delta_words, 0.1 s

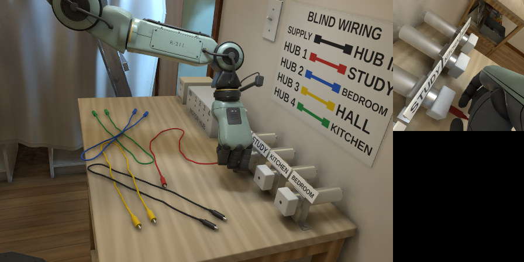R 134 436 735, -3 97 25, 26 25 -93, 11, tips 22 35 129, 23 78 130, 8 52 88, -14 48 79. Base. Camera 1315, 5 44 90, 99 -11 0

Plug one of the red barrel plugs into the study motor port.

R right 0 tipaway 0 open 1t500500500i501500500m500500501r500500500
